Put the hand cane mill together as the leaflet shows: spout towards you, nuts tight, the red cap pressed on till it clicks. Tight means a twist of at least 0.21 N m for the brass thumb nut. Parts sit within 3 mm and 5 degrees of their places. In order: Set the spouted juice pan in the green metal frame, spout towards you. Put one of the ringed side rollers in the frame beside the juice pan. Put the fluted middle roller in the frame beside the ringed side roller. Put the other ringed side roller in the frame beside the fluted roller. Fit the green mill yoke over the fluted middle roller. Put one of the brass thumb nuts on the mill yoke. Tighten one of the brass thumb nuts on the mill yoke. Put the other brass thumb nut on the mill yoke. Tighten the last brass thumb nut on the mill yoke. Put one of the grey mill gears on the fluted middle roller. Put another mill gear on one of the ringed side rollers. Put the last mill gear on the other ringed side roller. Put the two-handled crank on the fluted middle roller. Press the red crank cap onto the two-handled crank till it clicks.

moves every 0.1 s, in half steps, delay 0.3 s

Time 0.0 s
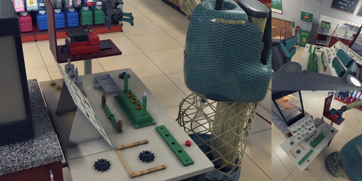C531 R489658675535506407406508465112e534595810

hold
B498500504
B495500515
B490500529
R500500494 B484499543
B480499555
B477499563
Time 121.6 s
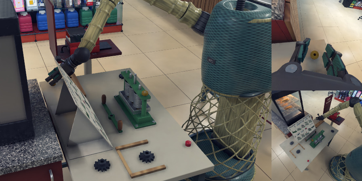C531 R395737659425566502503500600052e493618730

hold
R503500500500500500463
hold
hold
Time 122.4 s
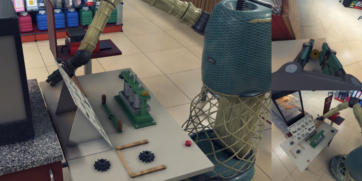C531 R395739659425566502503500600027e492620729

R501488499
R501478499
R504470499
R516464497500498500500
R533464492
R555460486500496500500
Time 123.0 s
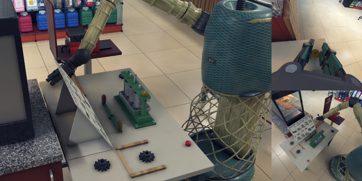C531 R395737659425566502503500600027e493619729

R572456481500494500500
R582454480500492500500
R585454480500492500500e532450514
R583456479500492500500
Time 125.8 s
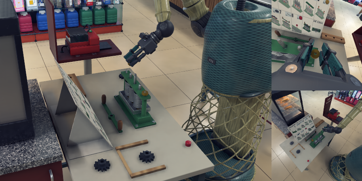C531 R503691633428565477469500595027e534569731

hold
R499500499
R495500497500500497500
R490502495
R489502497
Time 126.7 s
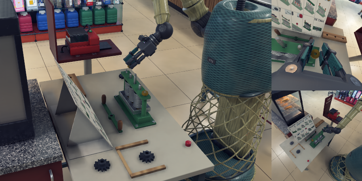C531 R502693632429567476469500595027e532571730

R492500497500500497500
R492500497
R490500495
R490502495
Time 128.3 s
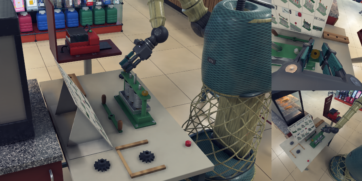C531 R497698630430567476469501595027e527575728

hold
R500500500
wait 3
R501500499500500500519
R501502499
R501504499
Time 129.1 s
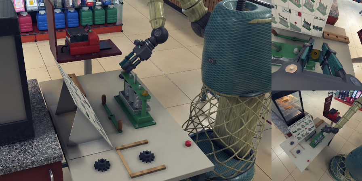C531 R497699630430567476469501595027e527575727

hold
hold
hold
hold
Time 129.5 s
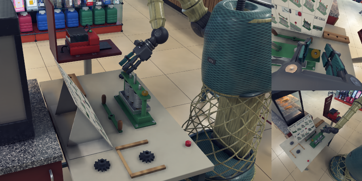C531 R498699630430567476469501595046e527575727

R500492500501496499503
R500482500502490496506
R501476499505478493500
R500474500506464489500
R501478499509452486500
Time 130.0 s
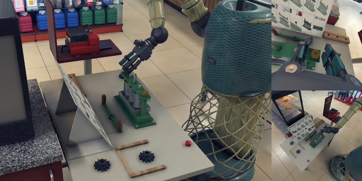C531 R497698630431568475467500594050e527575728

R501482499511444485500
R501490499512448486500e529484547
R503494497509456489500e540472515
R503494497509462492500
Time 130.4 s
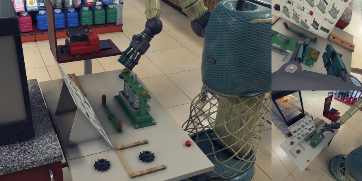C531 R498693630446575461441499581052e528574743

R503496500509464492500e490512531
R500498500510464493500e441558563
R500502503510462493500
R501502501512460492500
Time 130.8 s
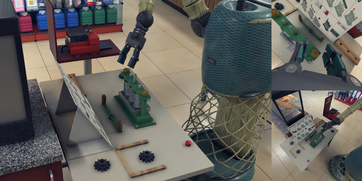C531 R498692629466581452418499557052e535570749

R504498499513456494500
R503500497516448497500
R500502500519442497500
R500504500520438498500
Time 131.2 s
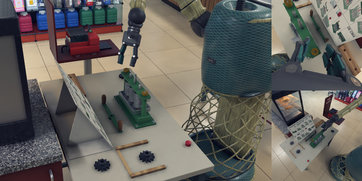C531 R498692630484586452405500532052e522585762

R503502500520436501500
R503502500521432505500
R501502501522430507500
R500504500521430508500
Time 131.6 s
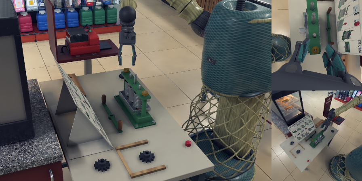C531 R498692630504592462401500488052e509602766

R500502497518432511500
R501502499516432515500
R500502500515432516500
R500502500513434518500
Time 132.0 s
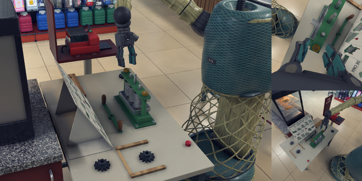C531 R499692630514597481420500440052e502608758

R497502500510438518500
R500500500506450516500
R500500500505466512500
R500500500503482506500
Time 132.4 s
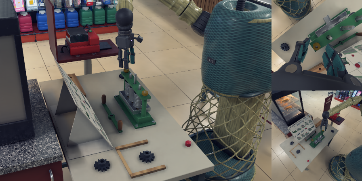C531 R498693630507600496459499409052e500608750

hold
R500500500
hold
hold
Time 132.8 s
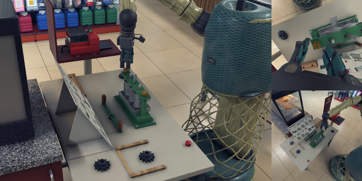C531 R498693630500600500480500402052e500608747

R501508499
R501516499
R501528499
R501536499
R500532500
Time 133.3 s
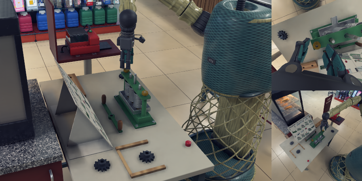C531 R498694630500600500480500402052e500608747

R500520500
R501510499
hold
hold
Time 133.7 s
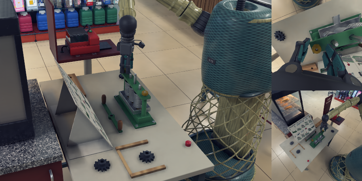C531 R498701630500600500480500402052e499610745

R500498500500500500463
hold
hold
hold
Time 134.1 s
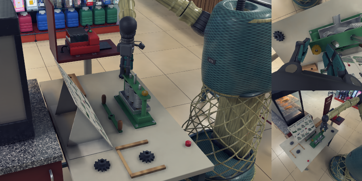C531 R498702630500600500480500402052e498611745

hold
hold
R501500499500526500490e509484495
R501500499500554500500
R501500499501580501500
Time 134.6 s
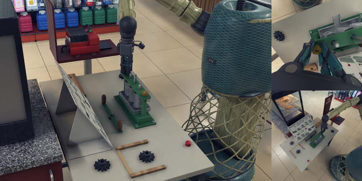C531 R498702630500600500480500402025e498610745

R501502499500598500500
R500502500500606503500
R501502499500608503500
R501502499501610501500e534450478
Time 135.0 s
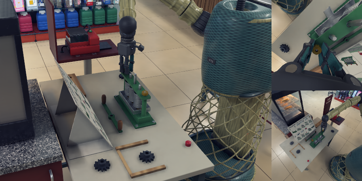C531 R498702630500600500438500421025e501606743

R501502499501612501500
R501502499500612503500
R501502499500612503500e546442467
R503502500500612503500
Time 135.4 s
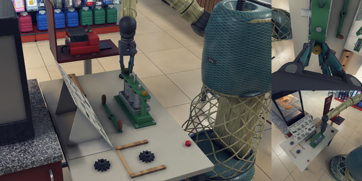C531 R498702630501600500400501491025e507597739

R503502500501614501500e556442455
R503502500501614501500
R503502500501612501500
R503502500501612501500e566446438
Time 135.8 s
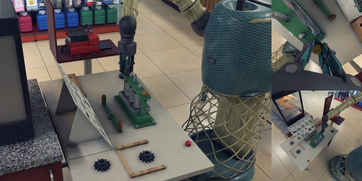C531 R498702630500600499428501569025e516585733

R503502500501612501500
R504502499501612501500
R504504499503612500500e575460425
R504504499503612500500
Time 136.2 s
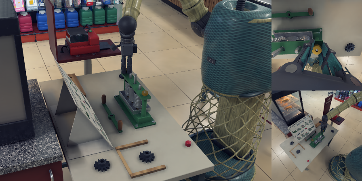C531 R498702630500600499505501600025e529574722

R504504499504610502500
R504504499504598502500e550484447
R504504499503582500500e521494476
R503504500500550500500e505500490
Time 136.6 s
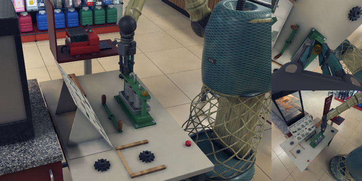C531 R498702630500600499578500563025e544565708

R503504500500520500500
hold
hold
R504502499501472499514e454516544
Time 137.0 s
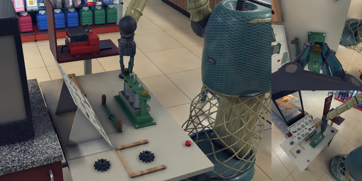C531 R498702630500600499599500517025e550563701

R504500499501440499500e413532586
R501498501499412499500
R499498501499394499500
R502498496500386500500
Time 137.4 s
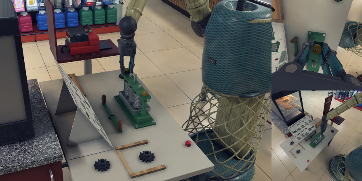C531 R498702630500600500596500529036e547564705

R500500497500384500500
R499500501499384499500
R499500501500386497500
R501500499501386499500
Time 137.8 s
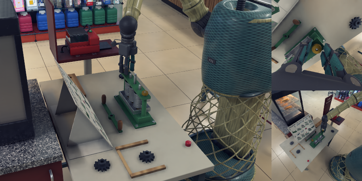C531 R499701630500600500546500589039e530573721

R500500497500386500500e454550536
R500500500499396499500e469536525
R501500501500406497500
R501500499501406499500
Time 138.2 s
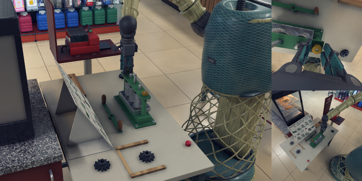C531 R498701630500600500461499592039e516585733

R500500497500400500500
R501500499499394499500
R501500501500392497500
R500500500501390499500
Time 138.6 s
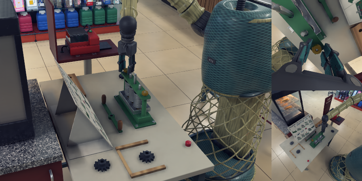C531 R498701630500600500409500542039e509594738

R500502497500392500500
R501500499500396500500
R500500500501396499500
R500500500501396499500
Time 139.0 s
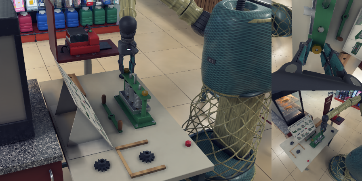C531 R498701630500600500408500462039e502605743

R501502499501394499500
R501500499500394500500
R500500500499396499500
R500500500501396499500
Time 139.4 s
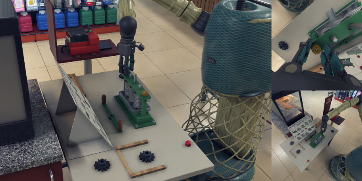C531 R498701630500600500463500407039e497613746

R500500500501400499500
R501500499501412499500
R501500499500436500500
R501500499500468500500
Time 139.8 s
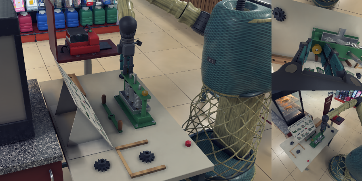C531 R498701630500600500540500408039e493620747

hold
hold
R500498500500528500480
R500498500499558501500
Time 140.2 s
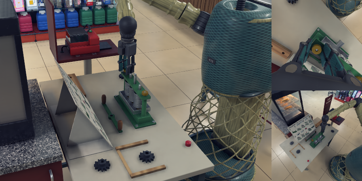C531 R498702630500600500571500430039e492624748

R501500499499582501500
R503500500500596500500
R501500499500604500500
R501500499500606500500
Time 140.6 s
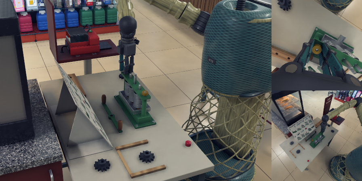C531 R498701630500600500548500413027e493622748

R501500499500606500500
R501500499499606501500
R501500499500606503500
R501500499501606501500
